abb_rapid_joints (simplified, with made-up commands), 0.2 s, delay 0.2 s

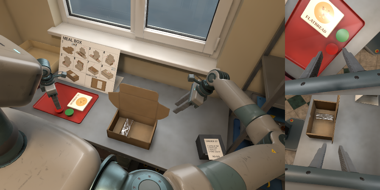R joints 70 49 -77 88 102 -72 -58, 637 -230 220, -4 48 -87, 100 4 -3, 40. L joints 75 64 -107 104 74 -63 4, 514 425 87, 1 0 -100, -66 -75 -1, 65. Torso joints 857. Base. Camera -12 -248 968, 65 20 -73, 35 -94 5
T_ROB_R: MoveAbsJ [69.9,48.6,-77.1,88.4,102.0,-71.8,-58.0], v10, fine, tool0;
T_ROB_R: g_MoveTo 39.8;
T_ROB_L: MoveAbsJ [75.4,64.1,-106.8,104.5,74.3,-62.7,4.0], v10, fine, tool0;
T_ROB_L: g_MoveTo 65.3;
Set_torso [856.8];
Set_base [0.0,0.0,0.0];

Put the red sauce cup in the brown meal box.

T_ROB_L: MoveAbsJ [73.4,63.2,-106.9,102.6,73.5,-61.0,5.6], v40, fine, tool0;
Set_base [0.0,-0.2,0.0];
